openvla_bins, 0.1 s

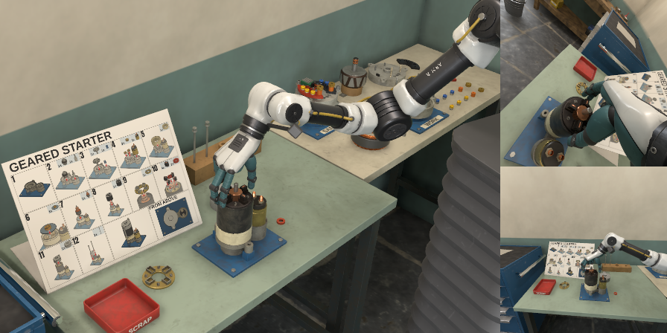R -32 59 1596, -5 83 55, -70 36 -62, 84, tips 15 -3 125, 23 97 126, 6 96 125, -10 40 66, -21 39 59. Base. Camera 1107, 5 -83 -56

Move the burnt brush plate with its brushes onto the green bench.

128 128 128 128 128 128 201 128 128 128 128 128 128 128 128 128 128 128 128 128 128 128 128 128 128
